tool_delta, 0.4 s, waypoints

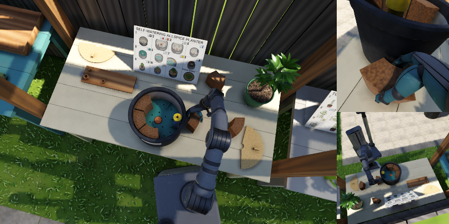R 146 1287 334, 7 86 -50, -93 24 28, 64, tips 13 1 105, 20 77 105, 5 77 105. Base. Camera 1395, 0 96 28, 100 0 0

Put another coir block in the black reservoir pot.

R500500501500500500476t500522498i500487499m500487499 B500500500
